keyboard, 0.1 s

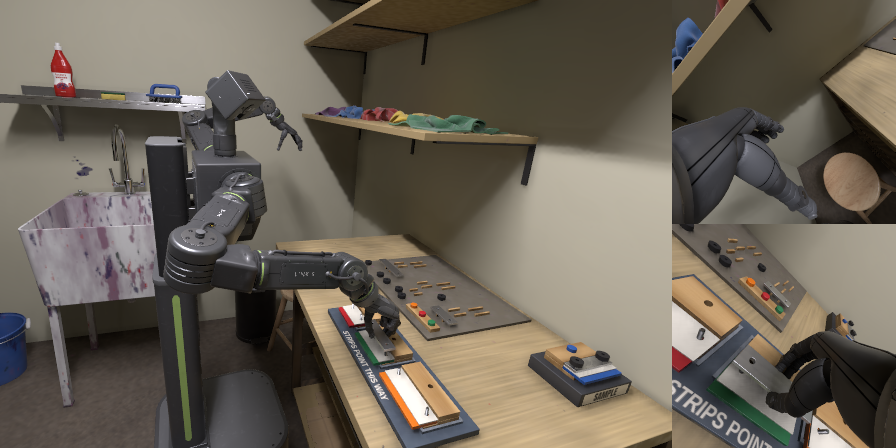R 131 495 716, 2 100 0, 95 -2 32, 23, tips 13 21 104, 20 57 105, 5 57 105, -9 35 47, -18 35 43. L -194 186 1599, 0 100 0, -92 0 -40, 81, tips 13 10 103, 18 -89 104, 3 -90 105, -11 -90 102, -24 -88 86. Base. Camera 559, 2 31 95, 100 -6 0

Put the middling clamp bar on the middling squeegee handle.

R> f3 x15
